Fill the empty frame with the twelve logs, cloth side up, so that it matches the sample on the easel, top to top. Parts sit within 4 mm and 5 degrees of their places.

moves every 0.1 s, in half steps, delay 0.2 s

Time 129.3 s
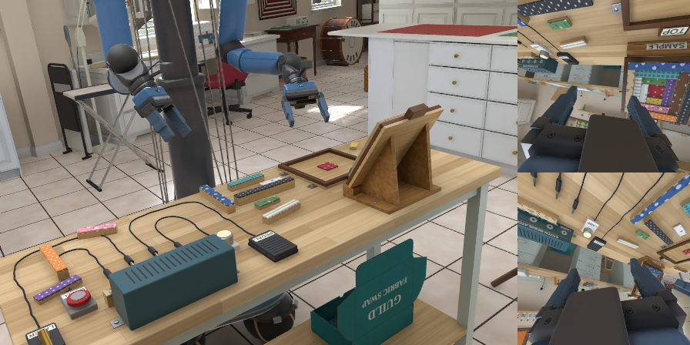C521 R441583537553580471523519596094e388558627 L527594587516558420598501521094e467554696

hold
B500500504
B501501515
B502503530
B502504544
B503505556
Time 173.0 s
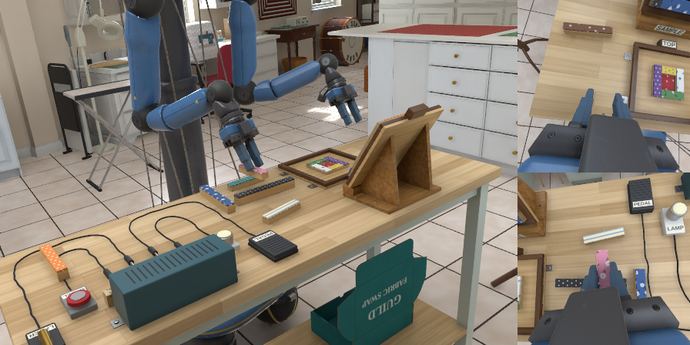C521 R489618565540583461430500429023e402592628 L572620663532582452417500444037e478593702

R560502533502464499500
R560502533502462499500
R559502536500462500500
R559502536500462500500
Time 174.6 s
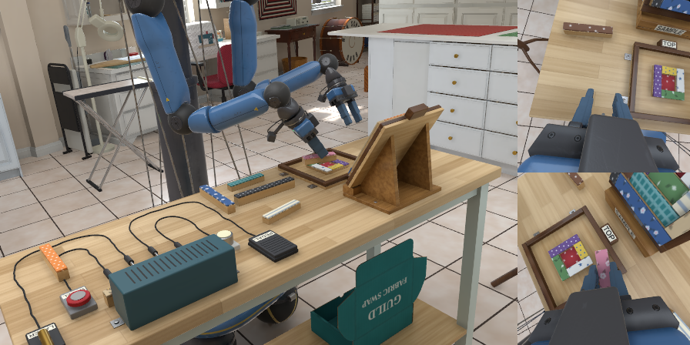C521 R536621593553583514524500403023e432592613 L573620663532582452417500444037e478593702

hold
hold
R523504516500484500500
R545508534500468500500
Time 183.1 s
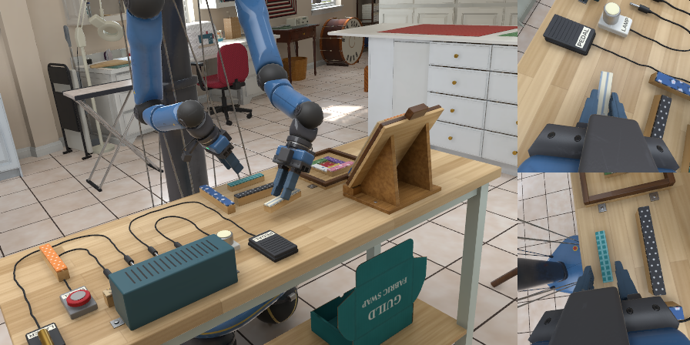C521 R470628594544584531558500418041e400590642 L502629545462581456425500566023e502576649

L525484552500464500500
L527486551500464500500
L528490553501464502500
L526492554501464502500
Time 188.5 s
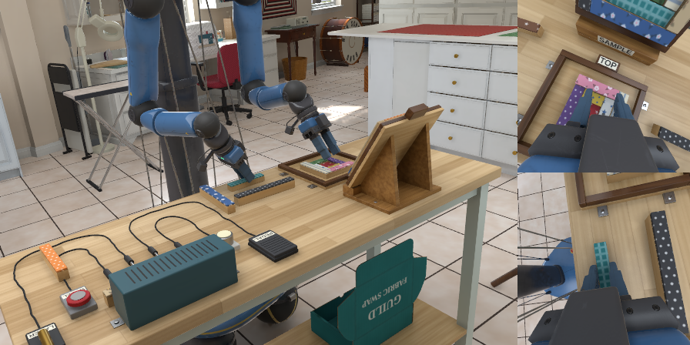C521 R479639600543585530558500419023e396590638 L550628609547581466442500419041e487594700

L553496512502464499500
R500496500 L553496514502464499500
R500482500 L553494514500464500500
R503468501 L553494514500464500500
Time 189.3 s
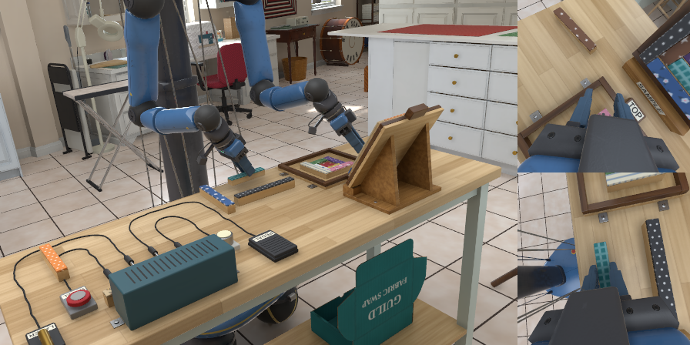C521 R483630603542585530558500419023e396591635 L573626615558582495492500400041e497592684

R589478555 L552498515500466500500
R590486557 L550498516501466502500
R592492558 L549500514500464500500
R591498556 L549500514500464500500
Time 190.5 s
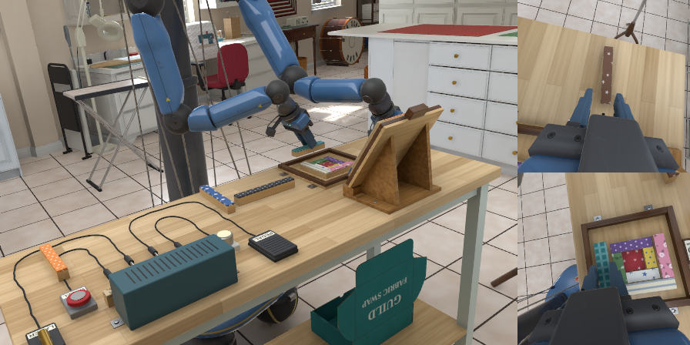C521 R532627633543585531558500418023e428593619 L605627624544582536563500422041e525575660

hold
L503500501
hold
hold
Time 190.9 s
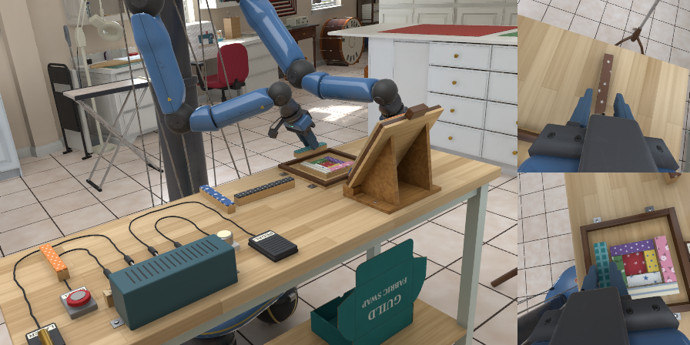C521 R532628633543585531558500418023e428593619 L609628625542582538567500425041e527573659

hold
R500512500 L512514512
R500526500497498499500 L527528523500502500500
R500532500 L533534526
R499530498 L531534527
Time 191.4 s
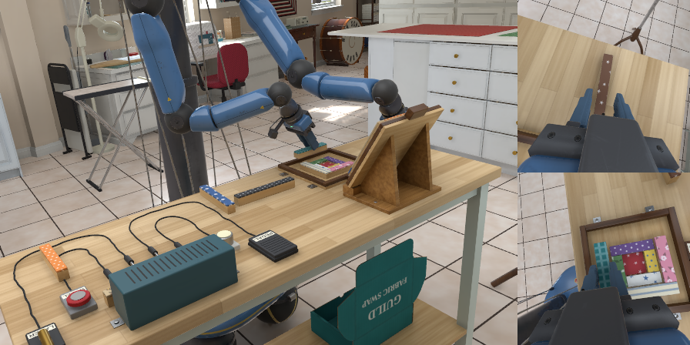C521 R532630633543585531558500418023e428593619 L610631627542582538566500425041e529572660

R502522495 L524530522
R504514494 L516522515
R502508495 L508514507
R501504497 L504508503
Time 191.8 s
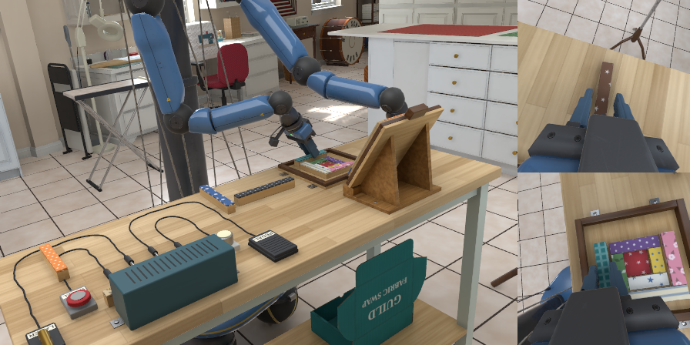C521 R533636632543585530558499419023e428593619 L617638632543582538566500425041e533570660

hold
hold
R500500500500500500514 L501498502500500500460
hold
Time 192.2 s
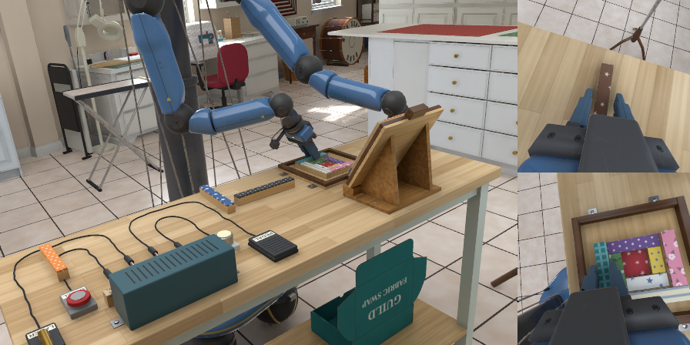C521 R533637632543585530558499419023e428593619 L617639632543582538566500425041e534569660

L500500500
hold
hold
hold
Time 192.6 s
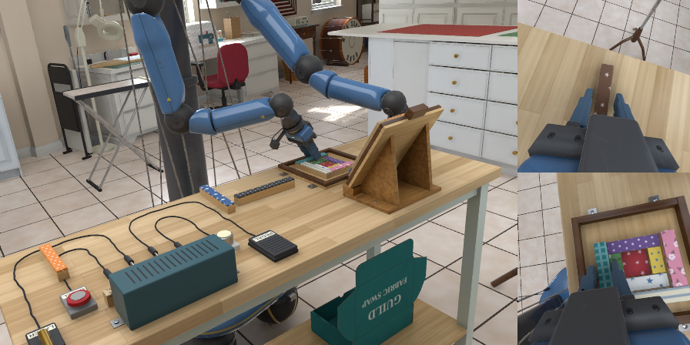C521 R533637631543585530558499419037e428593619 L617639632543582538566500425025e534569660

hold
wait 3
R500486500 L498482501
R496470497500502500504 L497464499500502500500
R484460477500504500500 L487456500500508500500
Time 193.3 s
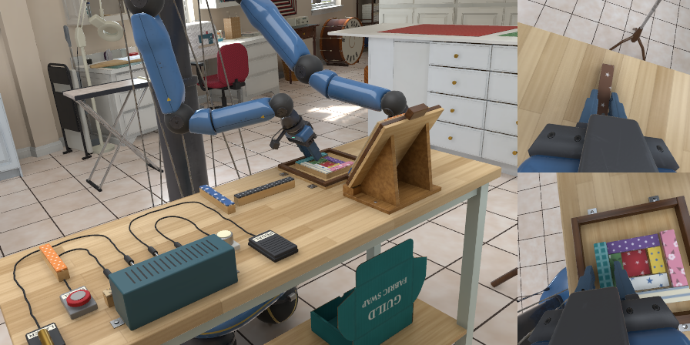C521 R533637631543585530558499419037e428593619 L617639632543582538566500425023e533570661

R470458452500506500500 L473454500500516500500
R455466431502512499500 L466462499500524500500
R447476417502518499500 L465474497500532500500
R440482413500522500500 L462482496502536499500
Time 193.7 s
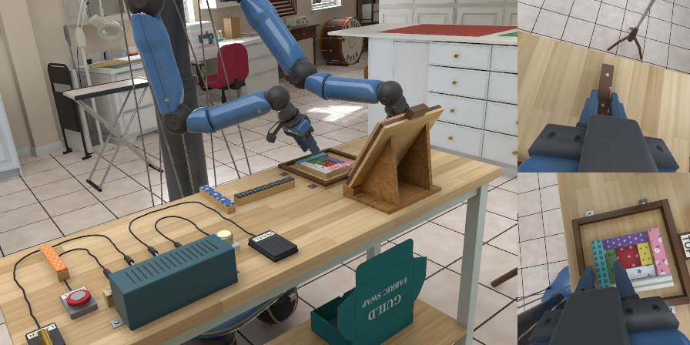C521 R527628622545585528554500416041e423593619 L613629632547583532557500418023e525578666

R439486414500524500500 L462484494502536499500
R435490416500524500500 L461488497500534500500
R433492417499522498500 L461488497500534500500
R431494418499524498500 L460490495500536500500
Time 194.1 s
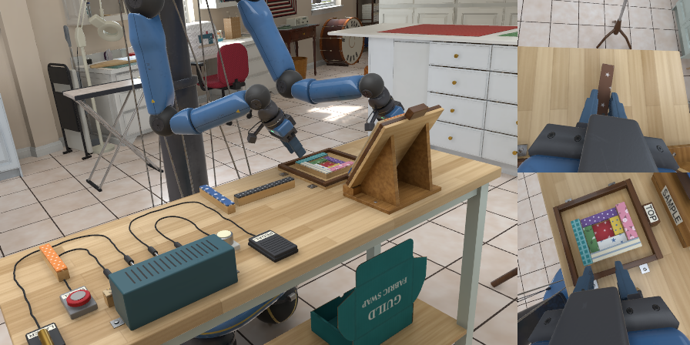C521 R513624603550584521538500408041e413594621 L604625631554582518533500405023e514585674

R430496419500524500500 L460492495500536500500
R428496419500524500500 L458494496500536500500
R424498421500524500500 L458494496500536500500
R423498424500524500500 L458494496500534500500
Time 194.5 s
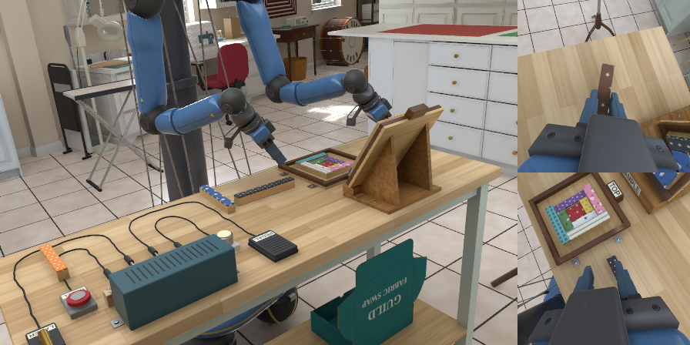C521 R500623588553584513524500403041e406593627 L596623630557582505509500400023e505590683

R423498424497524499500 L458496496500534500500
R421498425497522499500 L457496494500536500500
R418500426500522500500 L455498495500536500500
R417500429500524500500 L455500495500534500500
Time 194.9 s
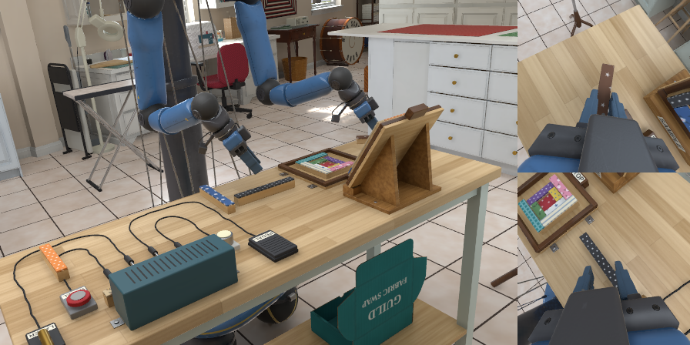C521 R481622569556583502505500400041e406592633 L586622629556582488478500402023e497592690

R417500429500524500500 L455500495500534500500
R416500432500524500500 L456500497500536500500
R414502433498524501500 L456500497498536501500
R412502434498524501500 L455502495498536501500
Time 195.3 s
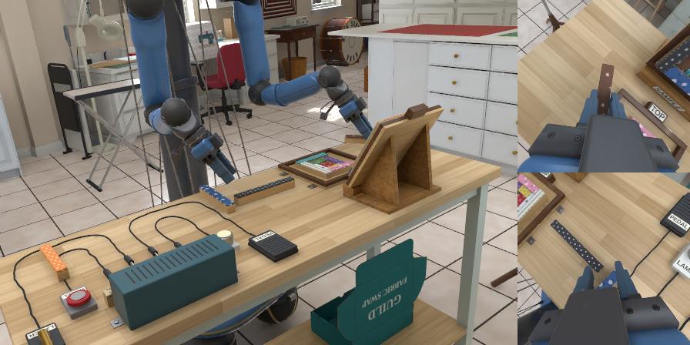C521 R462622554556582493487500401041e411592634 L576622628551582473453500412023e490594697

R410502437500524500500 L454506496500536500500
R407502436500524500500 L454508498500534500500
R408502438500524500500 L456508497500534500500
R407502441498524501500 L458512496500532500500
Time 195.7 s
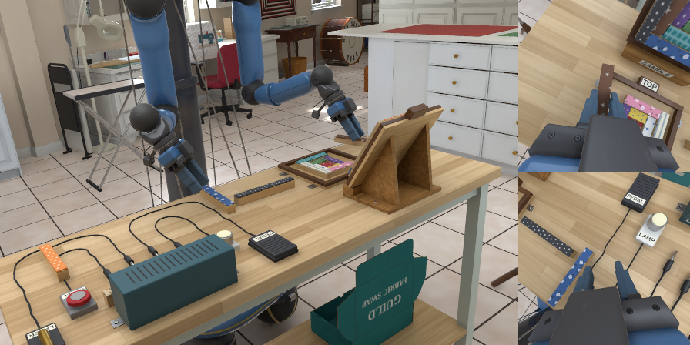C521 R443622541555582483470500405041e415593628 L566623628541582460431500428023e484594703

R405502442498524501500 L463516498500526500500
R404504444500524500500 L475518499500516500500
R403504447500524500500 L487518500
R401504448500524500500
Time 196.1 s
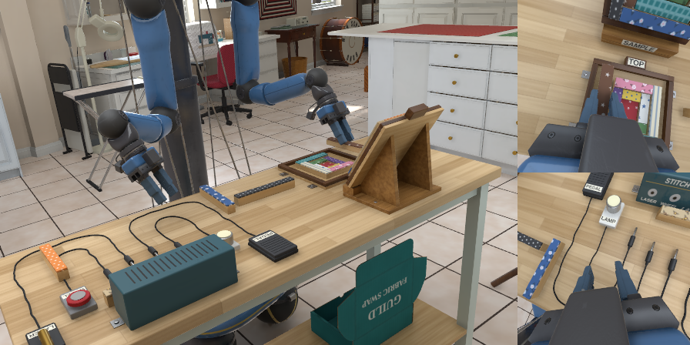C521 R425622530552581474455500410041e414594619 L559626627534582453419500442023e480593706

R400502449500524500500
R401502452498522501500 L500500500
R400504455498522501500
R398504458500524500500
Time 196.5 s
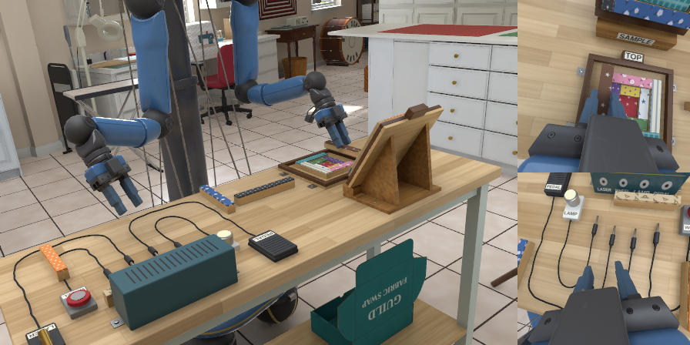C521 R400623518547581464439500421041e409593608 L558628627533582453418500442023e479593707

R399504460500524500500
R399506462498524501500
R398506465498522501500
R408506471500516500500
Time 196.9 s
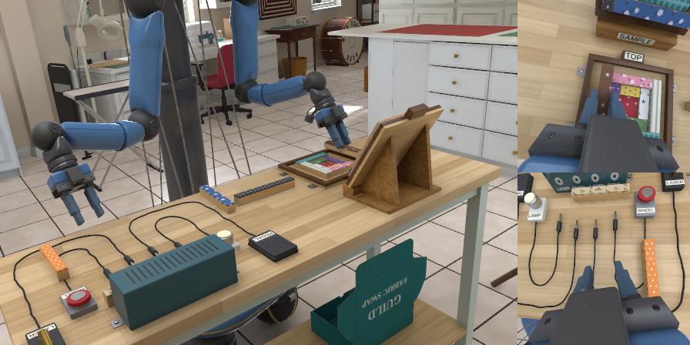C521 R381624510541581457428500431041e400590599 L558628627533582453418500442023e479593707

R426506476500510500500
R452508483
R473506491
R491502495
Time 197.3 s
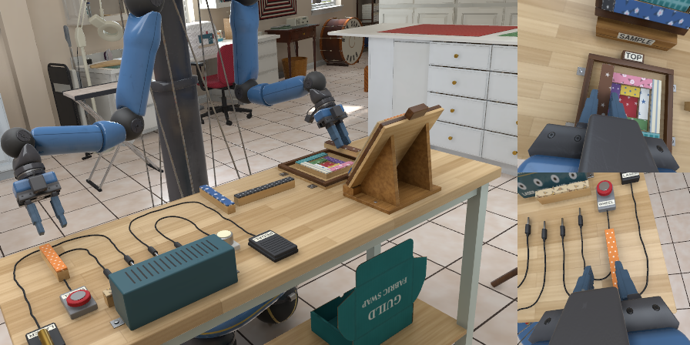C521 R362626504537580453421501439041e391586592 L558628627533582453418500442023e479593707

R499500498
hold
R500500500
hold
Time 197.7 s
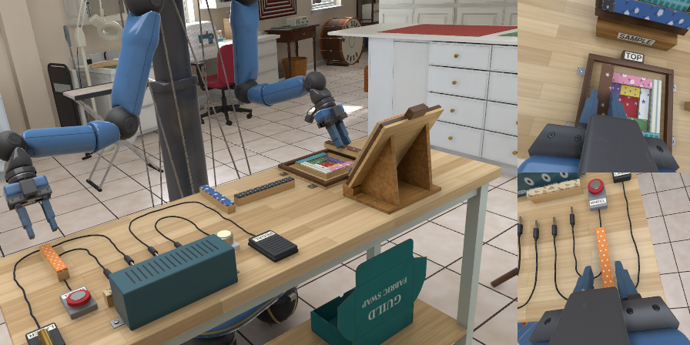C521 R360626503536580453421500439041e391586592 L558628627533582453418500442023e479593707

hold
R511514486 L500514500
R522528472500502500500 L500528500
R525534465501502502500 L500532500
R524532466 L498530501
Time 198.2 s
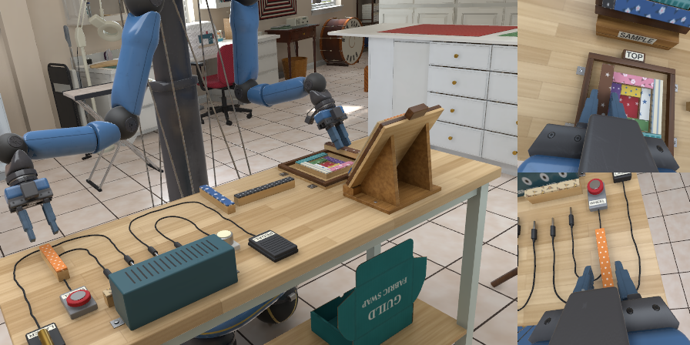C521 R363630500536580453420500440041e391585590 L558631627533582453418500442023e479593707

R518528473 L495522498
R512522483 L494514496
R507514492 L495508498
R505508496 L497506499
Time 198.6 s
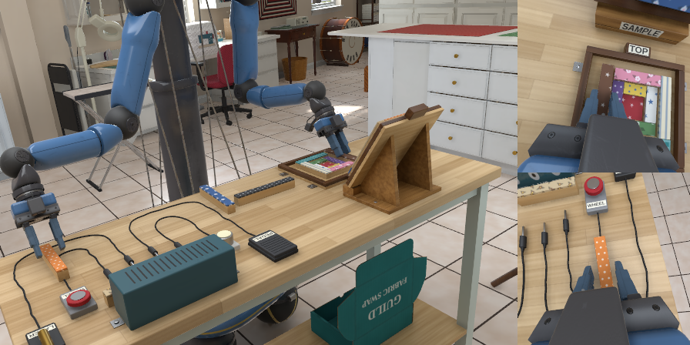C521 R367636494535581453420500440041e392584587 L557636626533582453418500442023e478593708

hold
hold
hold
R500500500498500501460 L500500500500500500514
hold
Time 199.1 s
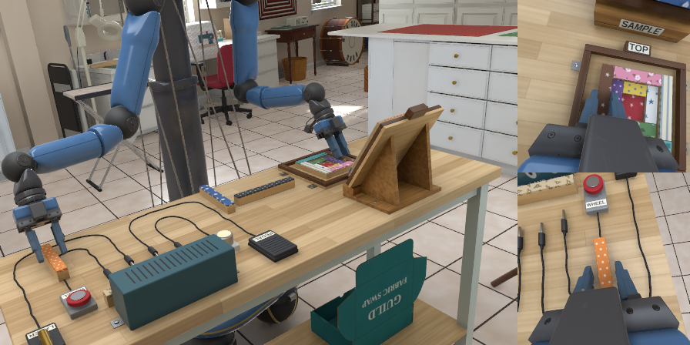C521 R367637494535581453420500440041e392584587 L557637626533582453418500442023e478593708

hold
hold
hold
hold
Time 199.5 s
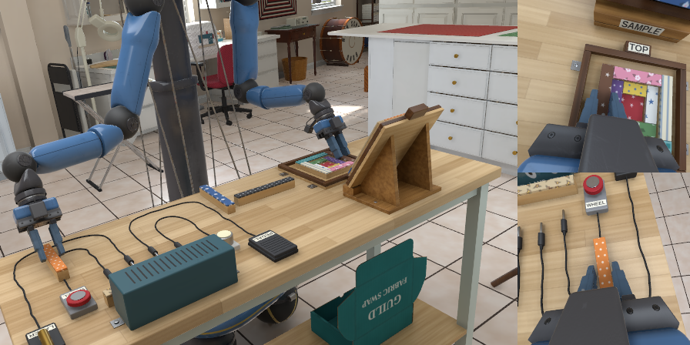C521 R367637494535580452420499440023e392585587 L557637626533582453418500442037e478593708

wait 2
R500482500 L500484500
R504466503 L499470503500502500500
R522452514 L497460508500514500500
R546448527499496498500 L497458517500524500500
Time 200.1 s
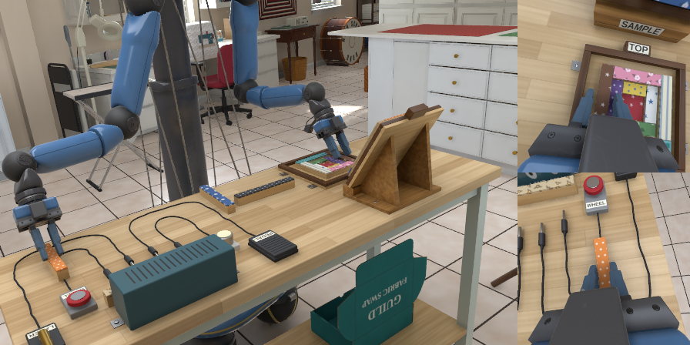C521 R367635493535580452420499440023e392585588 L557635626533582453418500443037e478593708

R569454538499488498500 L496456524500532500500
R585466548502482499500 L494458529500536500500
R593476550502478499500 L494464529500534500500
R594482552499476498500 L495470527500528500500
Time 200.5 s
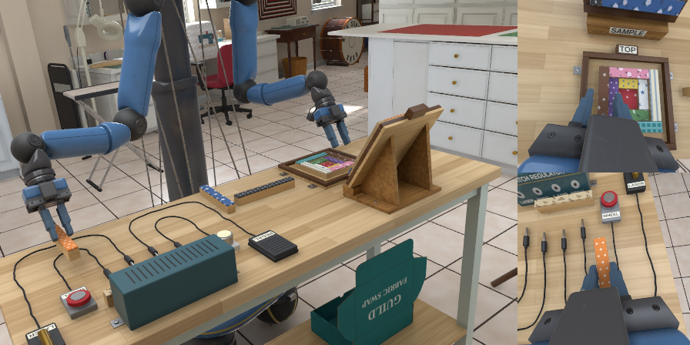C521 R379625500538580454424499436023e400589595 L556626630523582448409500460037e478593706

R595486554499476498500 L496480520500516500500
R595488554500476500500 L498488514500506500500
R595488554502476499500
R595490554501476497500
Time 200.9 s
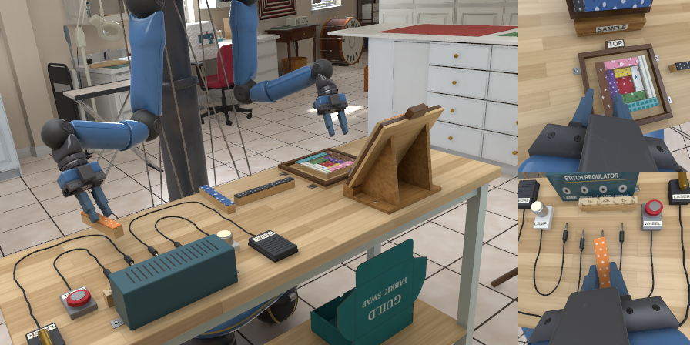C521 R400621511545581461436499423023e408592606 L555620636514582444403500476037e478593705

R595494554499476498500
R597494553500476500500
R595494554500476500500 L501500502
R595496554501476497500
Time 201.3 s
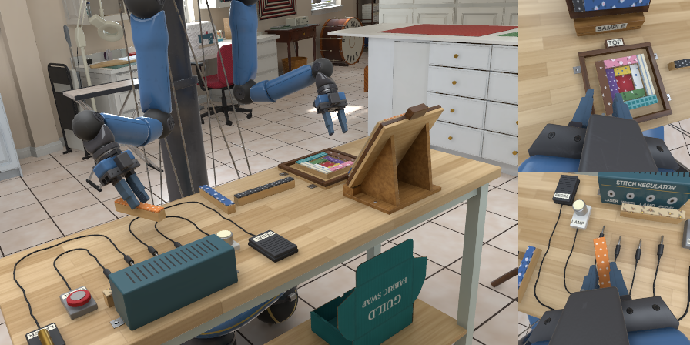C521 R421619523551581470450499413023e414594616 L555620636514582444403500476037e478593705

R595496554501476497500
R595496554500476500500
R593498555500476500500
R595498554501476497500
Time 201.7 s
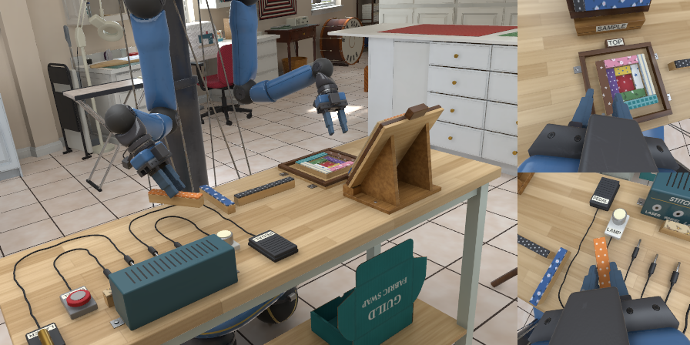C521 R445618536556581481469499405023e415594624 L555620636514582444403500476037e478593705

R595498554501476497500
R594500552499476498500
R594500552499478498500
R593500555502478499500
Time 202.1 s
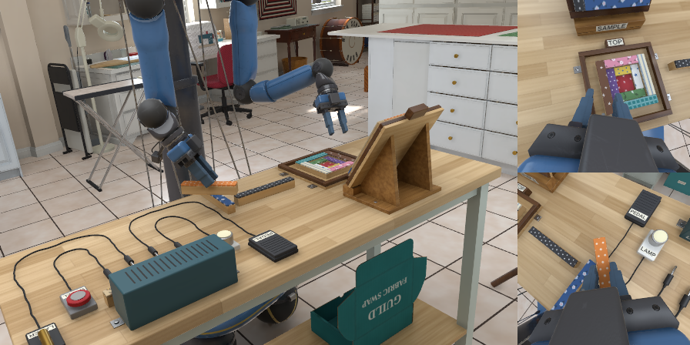C521 R465618548559581491486499401023e413593628 L555620636514582444403500476037e478593705

R593500555502476499500
R595500554499476498500
R594502552499476498500
R594502552502476499500
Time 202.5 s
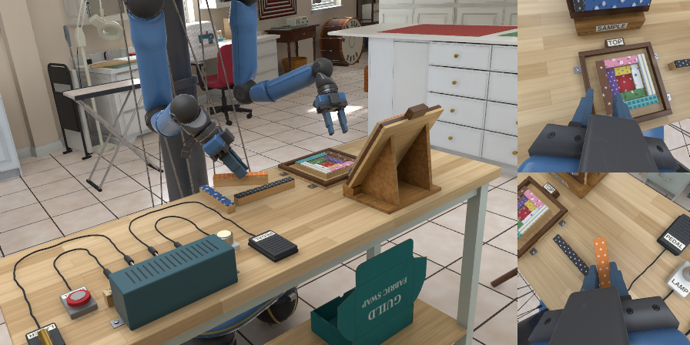C521 R486618560559581502504499400023e412593625 L555620636514582444403500476037e478593705

R595502554502476499500
R595502554500478500500
R594502552500478500500
R596502551501476497500
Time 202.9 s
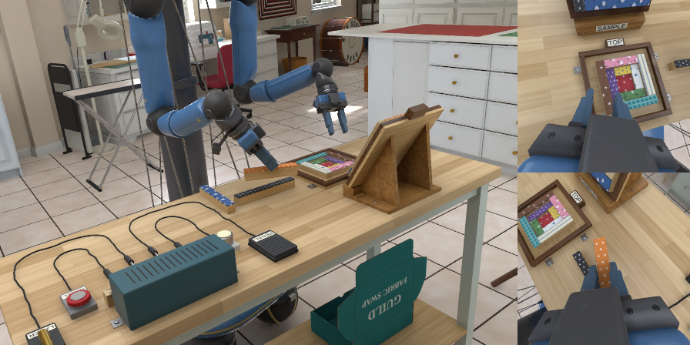C521 R504619571558581511519500402023e417594618 L555620636514582444403500476037e478593705

R597504553501476497500
R594504552500476500500
R594504552500478500500
R594504552502478499500
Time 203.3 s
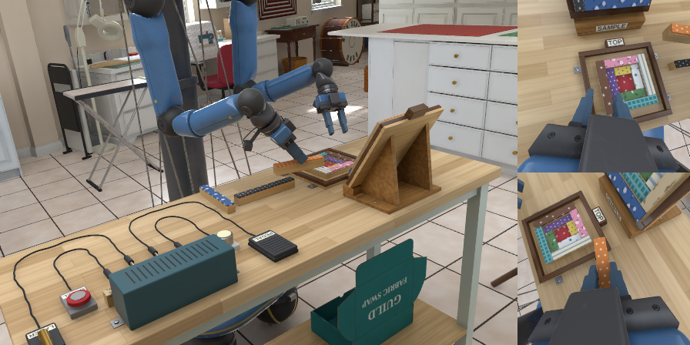C521 R527620584555581523539500408023e429592611 L555620636514582444403500476037e478593705

R594506552501476497500
R591506551499478498500
R583508547500484500500
R569508538500490500500
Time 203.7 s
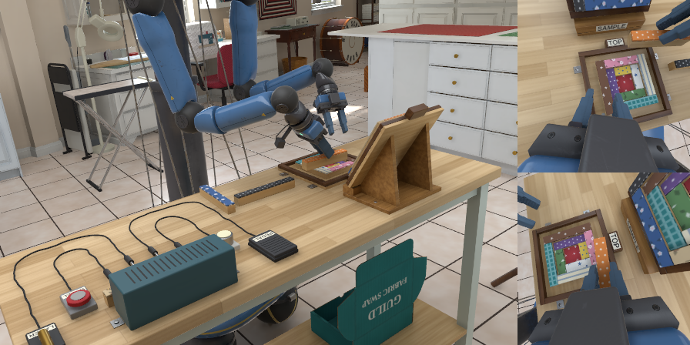C521 R544621594551580531552500415023e445588607 L555620636514582444403500476037e478593705

R547508524
R528506511
hold
R503500501
